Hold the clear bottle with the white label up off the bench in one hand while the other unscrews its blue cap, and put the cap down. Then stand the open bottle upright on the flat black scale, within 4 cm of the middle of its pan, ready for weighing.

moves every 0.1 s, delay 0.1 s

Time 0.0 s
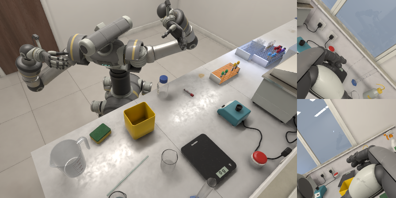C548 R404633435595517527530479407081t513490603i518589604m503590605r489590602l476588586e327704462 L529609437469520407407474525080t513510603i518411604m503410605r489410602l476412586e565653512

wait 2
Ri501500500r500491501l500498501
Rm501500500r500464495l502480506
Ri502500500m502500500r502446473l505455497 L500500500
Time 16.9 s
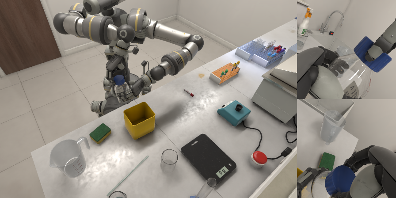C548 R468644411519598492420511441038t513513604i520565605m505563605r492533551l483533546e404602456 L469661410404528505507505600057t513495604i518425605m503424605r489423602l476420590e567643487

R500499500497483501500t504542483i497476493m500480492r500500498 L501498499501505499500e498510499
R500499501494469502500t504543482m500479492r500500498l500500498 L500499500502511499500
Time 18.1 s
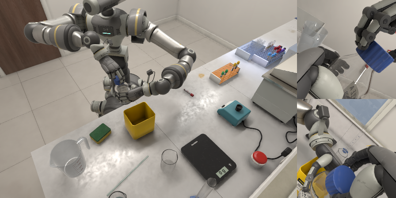C548 R468644411520598492568481430043t512511604i521567606m505566606r492534548l482534543e368614455 L470660411422528556557495582057t512495604i518425605m503425605r490423602l476419590e557655473

R501500501501502500500t500497500i500502500m500502500
R501501501503512500500t500493500i500506500m500506500r500500502l500500501 L500500499500497500500
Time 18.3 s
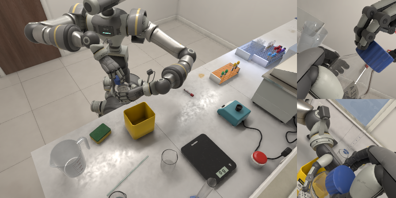C548 R468644411520598493568481429044t512511604i520568606m506567606r492534548l482534543e368613455 L470661411422528556557495582057t512495604i518425605m503425605r490423602l476419590e557655473

R501501501505524499500t500492500i500510499m500510499r500499505l500500503 L500499500499492500500
R501500501507537497500t501492500i499511500m500514499l500499504 L501499501498487501500
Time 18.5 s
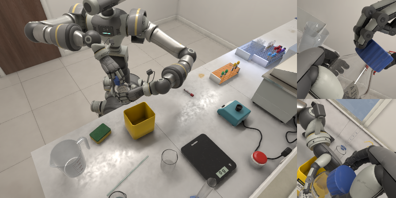C548 R468644411519598493554484418053t512506604i521572605m506572606r492534549l482534544e371611455 L469661411419529551552495585057t513495604i518425605m503425605r490423602l476419590e558654475

R500499500509547497500t501494500i499507500m500509499e529476501 L501499501497484502500t504455487l500502501
R500500500510551496500i499502500m500503500r500500502 L501500501497482501500
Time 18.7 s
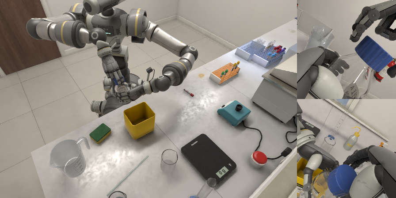C548 R468644411519598493522489403065t512502604i520579605m506580605r492533552l482533547e377606456 L469661411413528541542498591057t513495604i518425605m503425605r490423602l476420590e561653479

R500500500510552496500t500499500i500498500m500498500r499501503l501500503 L501499501496482501500
R500500500510552496500 L500500501496482501500
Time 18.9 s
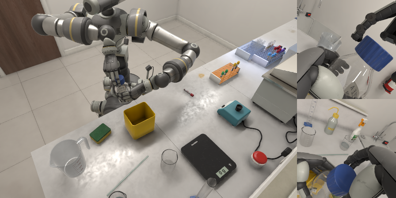C548 R468644411519598493482497402066t513500604i520578605m506579605r492533553l482533548e385602456 L469660410408529527529501596057t514495604i518425605m503425605r490423602l476420590e564650483

R500500499510552496500r500500502l500500501 L499501500497483501500
R500500500509547497500r500500501l500500501 L500500500497485501500
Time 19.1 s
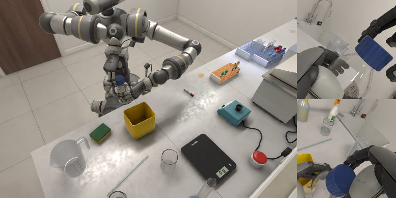C548 R468644411520598493445505416065t513501604i520578605m506578605r492534555l482533549e395601456 L469661410405528514516504599057t514495604i518425605m503425605r490423602l476420590e566648486

R500500501508540498500 L500499500497488501500
R500500500504524499500 L500498501t502455487l501502501
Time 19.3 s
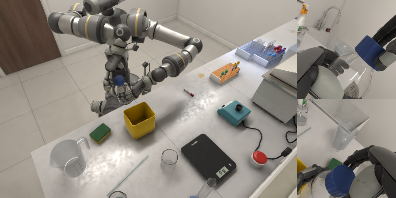C548 R468644411519598493422511438065t513501604i520578605m506578605r492534556l482533550e403601456 L469661410404528504506506600057t514495604i518425605m503425605r490423602l476420590e567644487

R500500500
R499500500 L500500500500499500500
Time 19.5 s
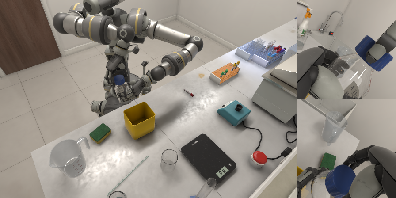C548 R468644411519598492418511444065t513501604i520578605m506578605r492534556l482533550e405602456 L469661410404528503505506600057t514495604i518425605m503425605r490423602l477420590e567644487

hold
L500499500500500500500
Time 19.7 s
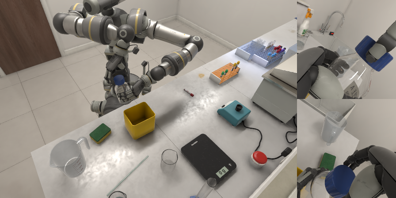C548 R468644411519598492418511443065t513501604i520578605m506578605r492534556l482533550e405602456 L469661410404527502504507600057t514495604i518425605m503425605r490423602l477420590e567643487

Rt500502500i500499500m500498500
R501500499t500506500i500495500m500494500
R501499498t500509500i500492500m500491500
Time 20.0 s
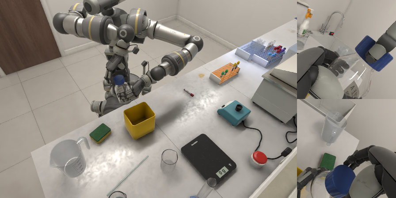C548 R468644411519598492419511443063t513502604i520577605m506577605r492534556l482533550e405602456 L469660410404527503504506600057t514495604i518425605m503425605r490423602l477420590e567644487

Rt500511500i500489500m500489500
Rt500512500i500489500m500489500
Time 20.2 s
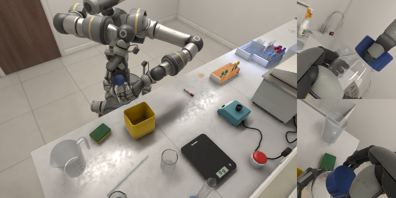C548 R468644410519598492419511443052t513507604i520572605m506571605r492534556l482533550e405602456 L469660410404527503504506600057t514495604i518425605m503425605r490423602l477420590e567644487

Rt500511500i500489500m500489500
Rt500499500i500494500m500494500
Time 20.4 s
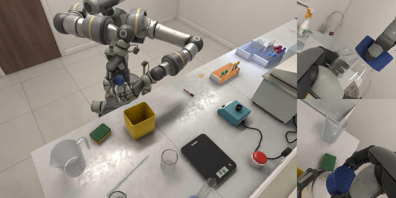C548 R468644410519598492419511443042t513511605i520566606m506566605r492534556l482533550e405602456 L469661410404527503504506600057t514495604i518425605m503425605r490423602l477420590e567644487

Rt500509499i499496499m500497499r500500499l500500499
Rt501521496i499493498m499493497r500500497l500500498
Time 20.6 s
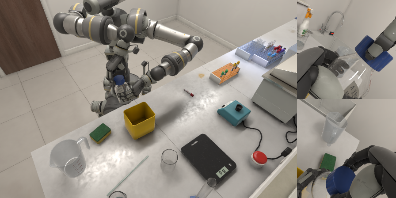C548 R468644410519598492419511443042t513510605i520564606m506564606r492534556l482533550e405602456 L469661410404527503504506600057t513495604i518425605m503425605r490423602l477420590e567644487

R501500500t502530493i498489498m499490497l501500498
Ri499488498m499489497l501500498
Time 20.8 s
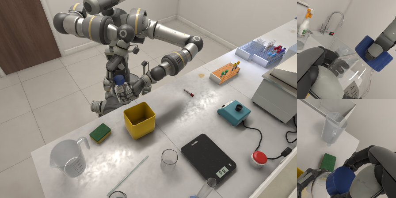C548 R468644410519598492419511443040t513512605i520565605m505565605r492534554l482533549e405602456 L469660410404527503504506600057t513495604i518425605m503425605r490423602l477420590e567644487

R500500500500498500500t502524495m500488497r500500498l501501498 L501500500
R500500500498488500500t501519496i499489498m500489497r500500498 L500500500501504499500
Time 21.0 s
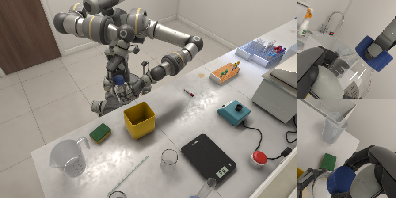C548 R468644410519598492419511443040t513513604i520565605m505565605r492534553l483533548e405602456 L469661410404527503504506600057t513495604i518425605m503425605r490423602l477420590e567644487

R499500500496476501500r500500498l500500498 L500500500502508499500
R499500500493463503500r500500498l500500498 L500500500502513500500
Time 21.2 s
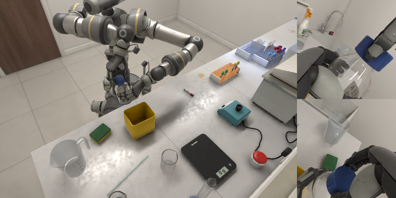C548 R469644410519598493427510433040t513513605i520565605m505565605r492534552l483533546e401601456 L469661410404528507508505600057t513495604i518425605m503425605r490423602l477420590e566646487

R500499500491453504500t500520496r500500498 L500500499503517499500
R500499500490449504500r500500498l500500498 L500501499503518499500
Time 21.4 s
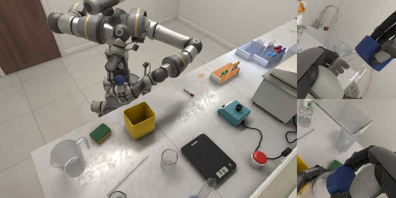C548 R469644410519598493451503413040t513512605i520565605m505565605r492534551l482533545e392601456 L469661410406528518519503598057t513495604i518425605m503425605r490423602l477420590e565650485

R499499500490449503500t500523495i499488498m501489497r500501498l500501498 L501501499503518499500
R499500501490449503500t500526494i499487498m501488497 L501503500503518499500t501455487m501514497l500501500
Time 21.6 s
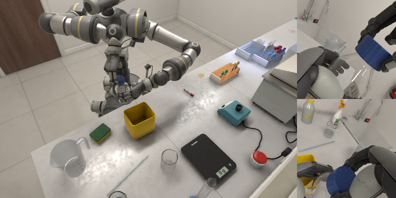C548 R469644410519598493488495401040t513512605i520565605m505565605r492534549l482533544e382604455 L469661410409528531533501595057t513495604i518425605m503425605r490423602l477420590e562653481

R499499500490449504500t500528492i499485497m500486496 L501503500503518499500
R500498500490453503500r500501499l500501499 L501503499503515499500
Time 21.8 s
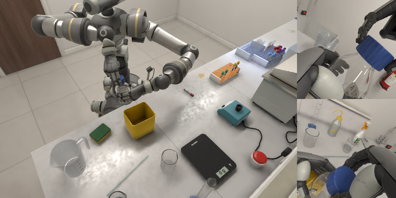C548 R468644411519598493527488405040t513513605i520565605m506565605r492534548l482534543e374608455 L470662411415528544545499589057t513495604i518425605m504425605r490423602l477420590e559656477

R499499499492460502500t502528493 L501502499503511500500
R499500499495477501500 L500501500501507500500
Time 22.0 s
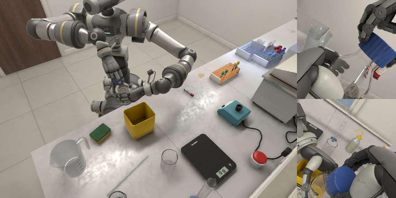C548 R468644411519598493558483420039t512513604i520564605m505565605r492535548l482535543e370612455 L470662411420527553555496584057t514495604i518425605m504425605r490423602l477420590e557658474

hold
R500500501500499500500t502524494i498488497m500488496r499501499 L501499500500500500500
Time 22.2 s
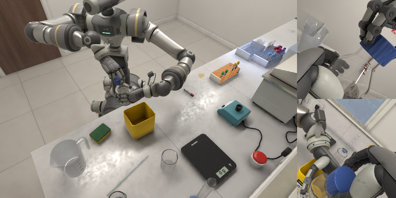C548 R468644410520598492568480429039t512513604i521564605m505565605r492535548l482535543e369613455 L470663411422527557558496581057t514495604i518425605m504425605r490423602l477420590e556658473

Rt501520496i498490498m500490497
R500500500
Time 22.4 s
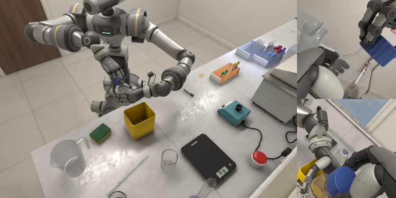C548 R468644411520598492568480430039t512513604i520564605m505565605r492536547l482535542e369613455 L470663411422527557558496581057t514495604i518425605m504425605r490423602l477420590e556658473

L501500500
L506501498500498500500
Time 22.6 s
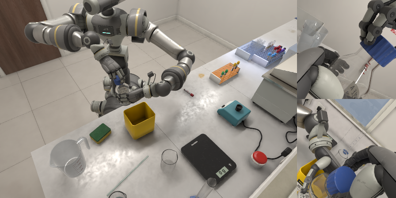C548 R468644410520598492568481430040t512513604i520565605m505565605r491536547l482535542e369613455 L470663411422527557558496581057t514495604i518425605m504425605r490423602l477420590e556658473

R500498500 L511499495500496500500e505494505
R498492500501500501500t502521495i499489498m500489497 L516489491499494501500e508490507
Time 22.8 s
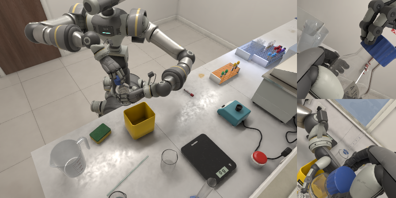C548 R469644411520598492568480430040t512513604i520565605m505566605r491536547l482535542e369613455 L471663410421527555556495582057t514495604i518425605m504425605r490424602l478419589e557657474

R496487501501501501500t502523495i499486498m500486496 L522476488499491502500
R495496503501506501500t502523494i498482497m500483495 L529466484499488502500
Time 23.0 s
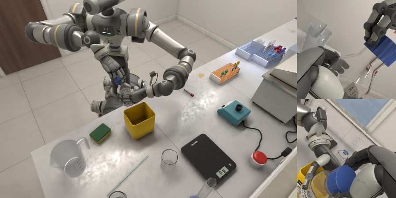C548 R469641410520598493568481430040t513516604i521568605m506568606r491536547l482535542e369612455 L474660409419528552553496585057t514495604i518425605m503425605r490424602l479418589e559654476

R495512505502511502500i497479496m499479494 L535461480499485503500t500454487i500530496r500506499l497503501
R496532509504515504500t502522493i497480497m499481495 L540459477499482505500t505452486i501527497m501513498r500506500l497504502
